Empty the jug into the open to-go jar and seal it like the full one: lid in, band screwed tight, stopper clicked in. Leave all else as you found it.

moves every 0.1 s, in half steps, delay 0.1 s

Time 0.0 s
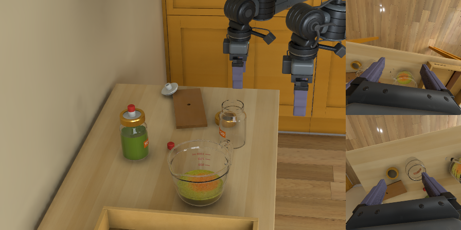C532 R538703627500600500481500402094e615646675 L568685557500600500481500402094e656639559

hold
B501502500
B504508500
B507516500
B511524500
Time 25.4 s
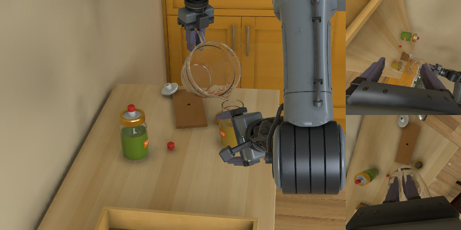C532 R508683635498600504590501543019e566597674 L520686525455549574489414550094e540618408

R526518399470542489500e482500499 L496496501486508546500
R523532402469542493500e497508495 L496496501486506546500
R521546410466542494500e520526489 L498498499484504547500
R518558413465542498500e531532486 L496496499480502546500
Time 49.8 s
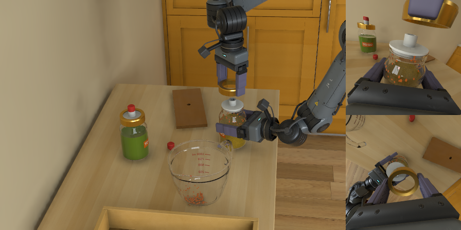C532 R532709619499600500439500579073e573650687 L526733620418510556556500583085e608649575

R502504488
R501500496498498499500
hold
hold
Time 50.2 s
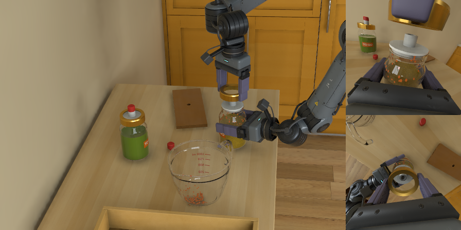C532 R532710616500600499434500575073e571650686 L526733620418510556556500583085e608649575

R500508500
R500518500
R498528499
R499534498
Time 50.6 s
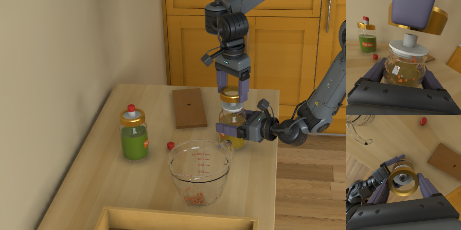C532 R532712616500600500434500575073e566650689 L526733620417510556556500583085e608649575

R501534498
R500528500
R499522502
R500516500
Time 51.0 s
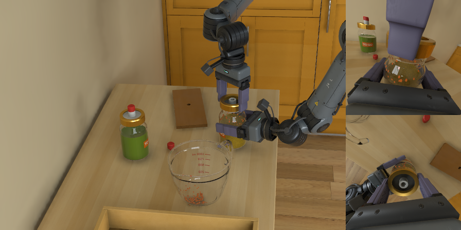C532 R532719616500600500434500575073e556649693 L526733620417510556556500583085e608649575

R500508500
L499500502
hold
hold
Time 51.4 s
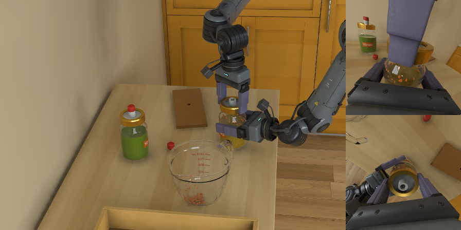C532 R532720616500600499434500575073e556649694 L526733620417510556556500583085e608649576

R500504500500524500500
R500504500500550500500
R500504500501574498500
R499504498501594498500
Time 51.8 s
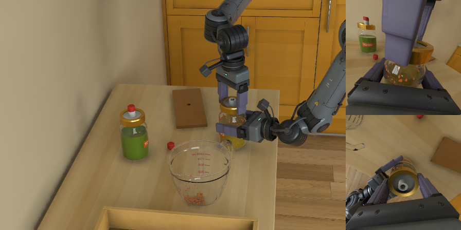C532 R532720616500600499455500589073e560650694 L526733620417510556556501583085e608649575

R501504498500604500500
R500504500500606500500
R501504498500606500500
R501504498498606499500
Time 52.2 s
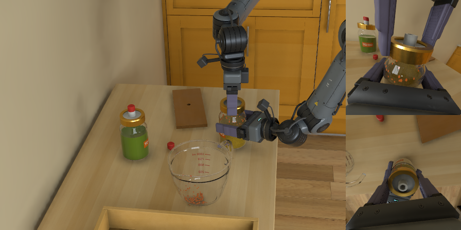C532 R532720616500600500530500595073e566650696 L526733620418510556556500583085e608649576

R501506498498604499500
R499504498498604499500
R499504496498606499500
R499506496498606499500
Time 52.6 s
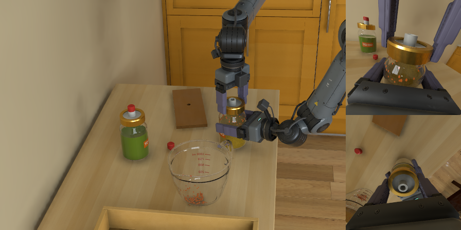C532 R532721616500600501589500546073e569650697 L526733620418510556556500583085e608649576

R499506496498606499500
R499506496498606501500
R499506496498604501500
R497506497498604501500
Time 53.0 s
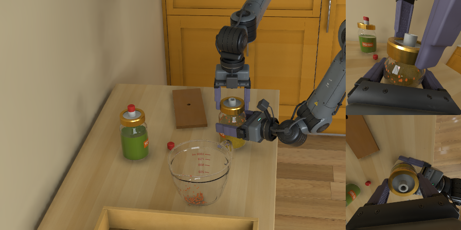C532 R532721616500600501595500469073e571650695 L526733620418510556556500583085e608649576

R497506497498606501500
R497506497498606501500
R497506497498606501500e517500470
R497506497498606501500
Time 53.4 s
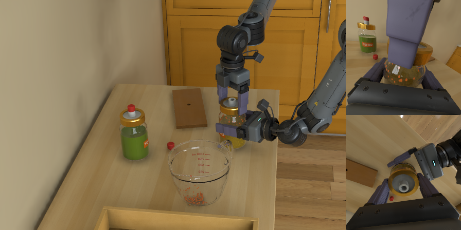C532 R532721616500600501545500411073e574650691 L526733620418510556556500583085e608649576

R497506497498606501500
R497506497498604501500
R497506497498604501500
R496506499498606501500
